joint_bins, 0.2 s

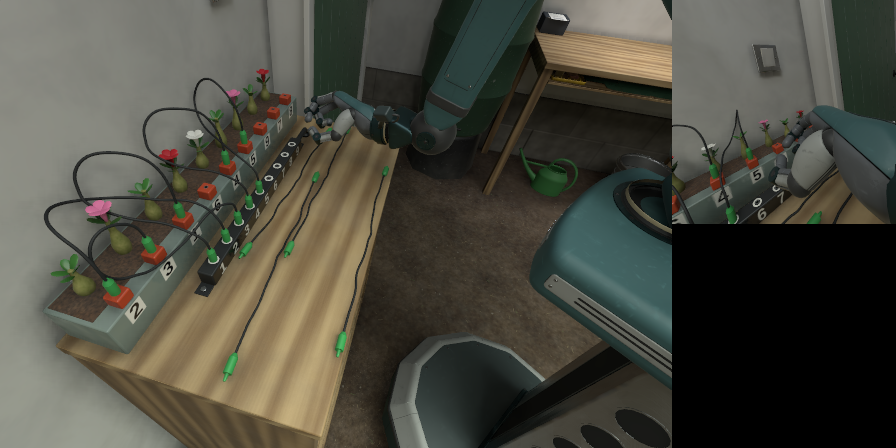R joints -21 38 131 -67 58, 580 240 990, 48 74 -47, 87 -39 28, 6, tips 17 32 106, 18 62 107, 6 43 74. Torso joints 657. Base. Camera 112 580 1335, 50 -47 -72, -64 -77 6

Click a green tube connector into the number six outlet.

130 114 127 165 82 14 128 128 128 128 128 128 128 128 128 128 128 128 128
